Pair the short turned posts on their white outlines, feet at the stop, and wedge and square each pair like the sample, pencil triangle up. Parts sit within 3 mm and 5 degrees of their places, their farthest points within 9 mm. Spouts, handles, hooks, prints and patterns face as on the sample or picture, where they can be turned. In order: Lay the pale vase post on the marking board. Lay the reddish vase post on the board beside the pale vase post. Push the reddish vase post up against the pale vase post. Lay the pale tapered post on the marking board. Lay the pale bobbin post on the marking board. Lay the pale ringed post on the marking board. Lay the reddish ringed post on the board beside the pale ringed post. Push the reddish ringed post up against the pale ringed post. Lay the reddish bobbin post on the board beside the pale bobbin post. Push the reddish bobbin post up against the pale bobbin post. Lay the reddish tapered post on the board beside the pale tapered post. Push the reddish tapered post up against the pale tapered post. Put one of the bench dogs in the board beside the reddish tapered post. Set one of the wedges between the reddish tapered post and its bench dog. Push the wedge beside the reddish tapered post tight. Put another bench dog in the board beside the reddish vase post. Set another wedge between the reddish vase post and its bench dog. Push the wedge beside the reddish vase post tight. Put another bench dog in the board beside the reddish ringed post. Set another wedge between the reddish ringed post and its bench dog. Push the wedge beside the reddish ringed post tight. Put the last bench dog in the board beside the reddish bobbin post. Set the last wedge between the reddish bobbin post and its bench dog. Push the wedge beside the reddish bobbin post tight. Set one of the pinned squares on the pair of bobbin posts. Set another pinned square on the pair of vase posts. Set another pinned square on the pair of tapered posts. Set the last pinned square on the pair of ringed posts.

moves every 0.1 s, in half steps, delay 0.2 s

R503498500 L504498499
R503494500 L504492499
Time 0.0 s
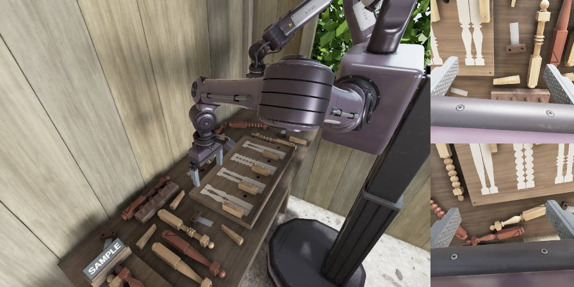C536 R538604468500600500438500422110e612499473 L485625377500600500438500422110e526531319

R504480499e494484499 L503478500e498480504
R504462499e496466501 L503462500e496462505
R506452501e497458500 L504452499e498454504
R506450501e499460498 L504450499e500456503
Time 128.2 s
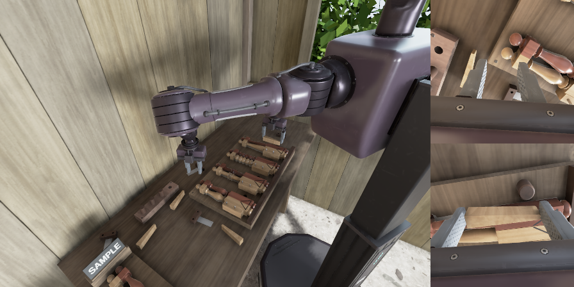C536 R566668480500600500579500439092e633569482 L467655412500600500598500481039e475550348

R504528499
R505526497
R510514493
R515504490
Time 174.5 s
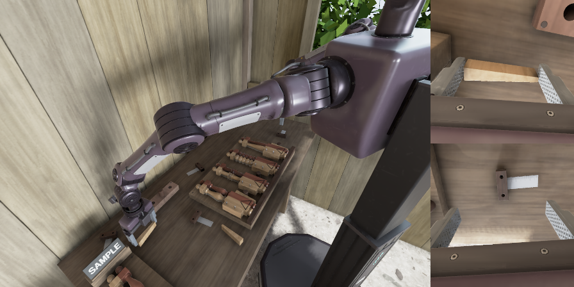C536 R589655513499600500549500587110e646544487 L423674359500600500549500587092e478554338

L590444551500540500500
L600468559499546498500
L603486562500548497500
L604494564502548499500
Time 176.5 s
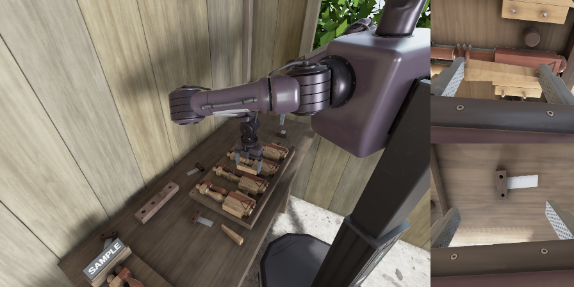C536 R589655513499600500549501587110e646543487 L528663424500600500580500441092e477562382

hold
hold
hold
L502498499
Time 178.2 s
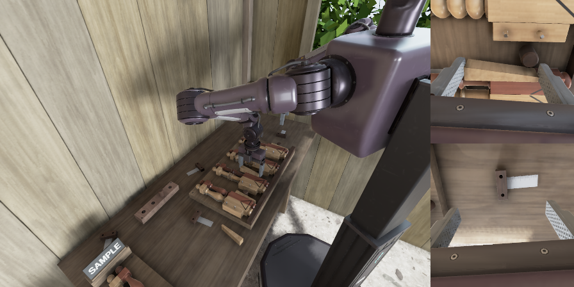C536 R589655513499600500549501587110e646543487 L529672426500600500579500438092e479567385

L516506488
L517500486
L515500487500500500510
L511500492500500500509
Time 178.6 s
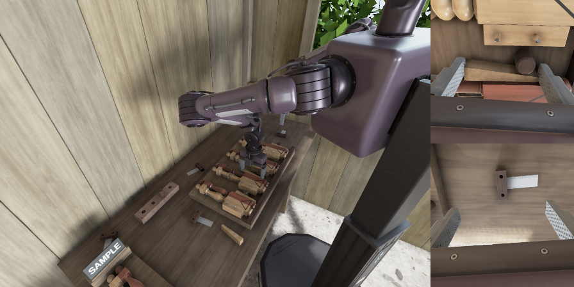C536 R589655513499600500549501587110e646543487 L532675424500600500579500438092e480569386

hold
hold
L500498500499500498500
L502494499497498495500
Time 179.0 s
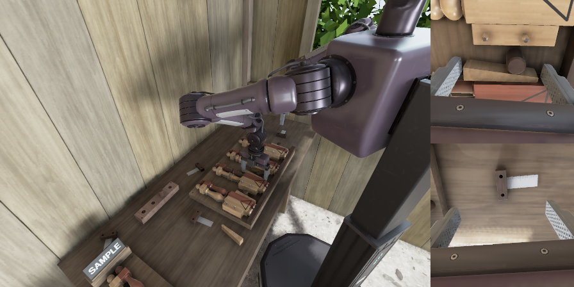C536 R589655513499600500549501587110e646543487 L533675423500600500579500438102e480569386

L503492498493498490500
L503490498490498485500
L506486498487496482500
L509490496490496485500
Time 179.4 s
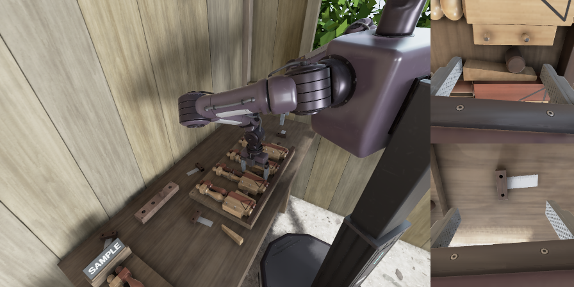C536 R589655513499600500549501587110e646543487 L533674423507600494579491440101e479568385

L513496491494498492500
L520500483497500495500
L525500477497500495500
L530502474
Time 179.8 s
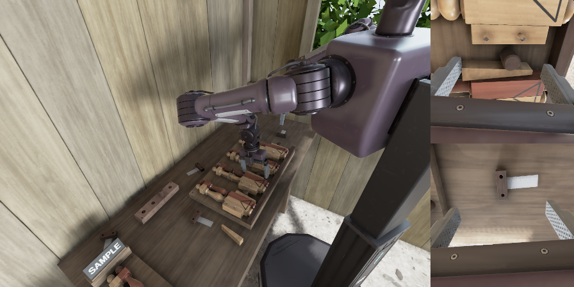C536 R589655513499600500549501587110e646543487 L535672423514598490580483442104e479568384

L530502474497500495500
L524502478
hold
L514502485495500496500
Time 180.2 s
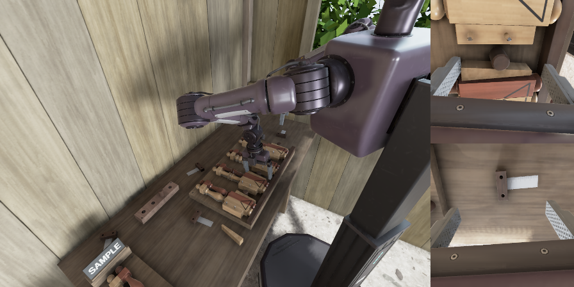C536 R589655513499600500549500587110e646543487 L538672421515598490580482442104e479568384

hold
hold
L519502482
L521502478
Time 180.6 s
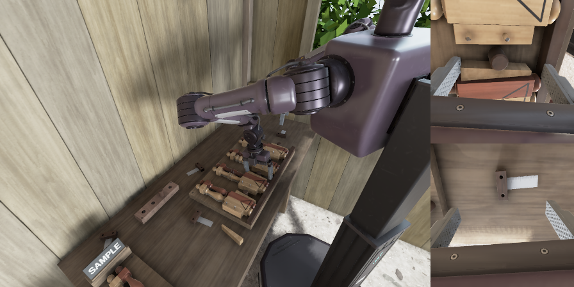C536 R589655513499600500549501587110e646543487 L538672421515598490580482442104e479569384

L523502477494500495507
L523502477
hold
hold
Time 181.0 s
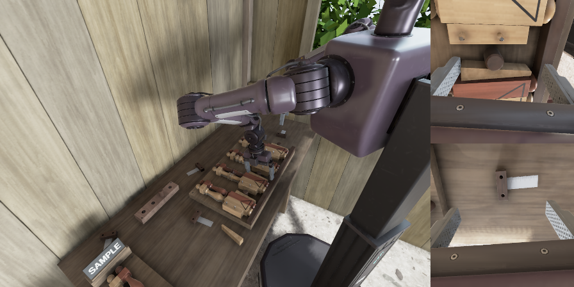C536 R589655513499600500549501587110e646543487 L540672420515598490580482442105e479569384

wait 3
L511502488497500495510
L506500491498500497500
L502500496497500500500
L500498500498500501500
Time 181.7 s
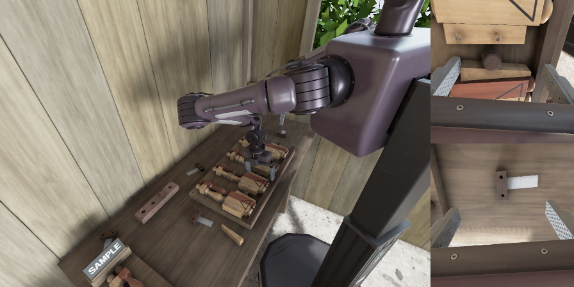C536 R589655513499600500549501587110e646543487 L540672419515598490580482442104e479569384

L500498500
hold
hold
L500500500
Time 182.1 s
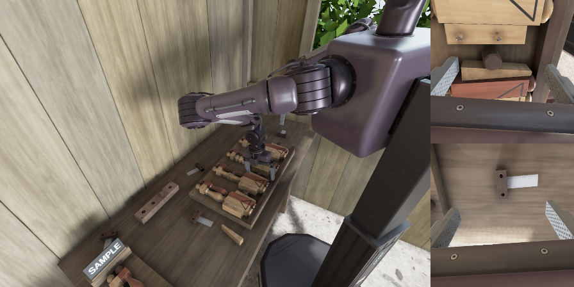C536 R589655513499600500549501587110e646543487 L539672420515598490580482442110e479569385

hold
hold
R500514497 L500482497
R500532497502500499500 L495462496
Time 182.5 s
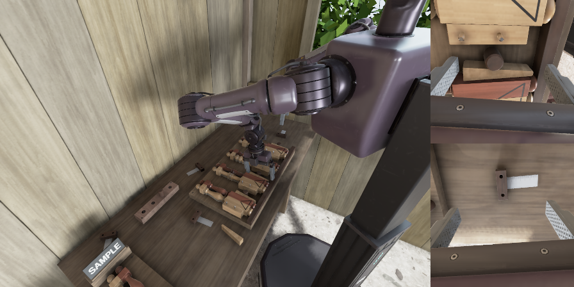C536 R589655513499600500549501587110e646543487 L539672420515598489580482442110e479569385

R500556497 L472442495501500502500
R499570498500500500460e480562497 L444430490502500503460
R499560498500500500460e487560495 L418444484502500503460
R502540499503500500460e483534497 L397464482502498503460
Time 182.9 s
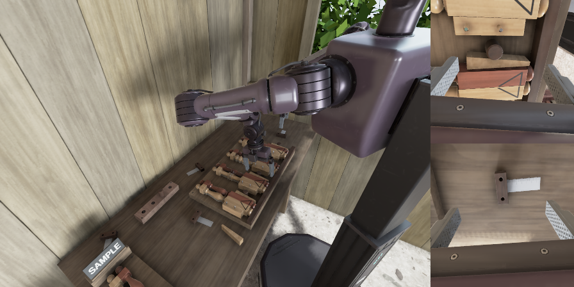C536 R589665513500600500549500587110e643552487 L535663419514599490580483442110e476562378

R500518497e489516498 L386482480502498503500
R502504496500500500460 L383494480503500505500
R502498499500500500460 L385500479502500506460
R503500500500500500467 L384500481502498506460
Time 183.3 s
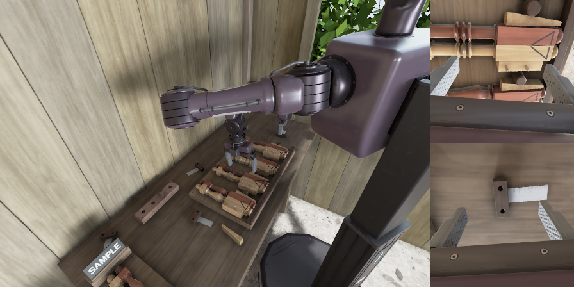C536 R588673513500600501549499587077e642556486 L511656416512599492581486443095e474555359

L384500481502498506466
L386500480505500507500
L386498480505500507500
L386498480
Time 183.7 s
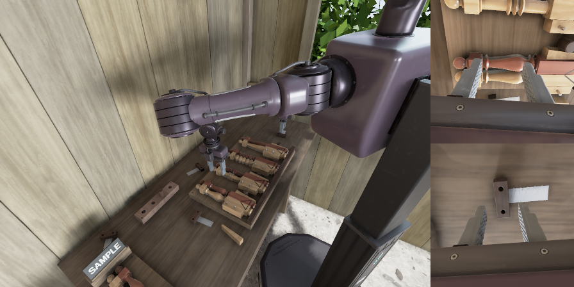C536 R588673513500600501549499587038e641557486 L488656412509599494581489443044e474553351

L386498480502498506500
L386498480503498508500
L387500482503500505500e497496517
L388504483503500505500e493498535
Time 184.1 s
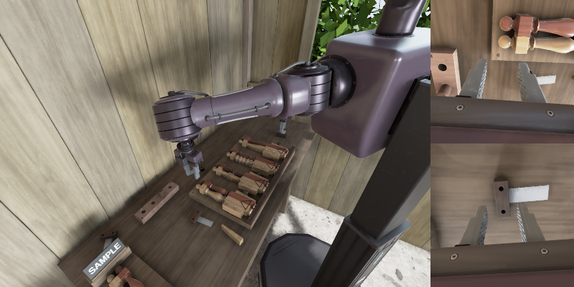C536 R588673513500600501549499587038e641557486 L459656407505600497582494443039e475553347

L392514483502500506500
L407526482502500506500
L443532489
L477530495
